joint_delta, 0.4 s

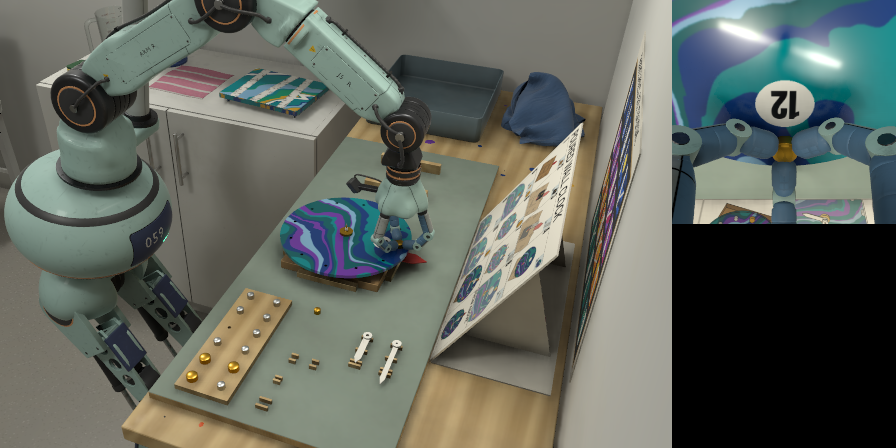R joints -3 40 80 0 51 -57, 574 32 56, 2 1 -100, 50 87 1, 12, tips 0 -13 131, 12 8 132, -13 7 132. Torso joints 265. Base. Camera 820 -978 836, -28 77 -58, 93 36 2

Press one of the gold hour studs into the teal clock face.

R499504490499511501490t500512492i483490486m517490486
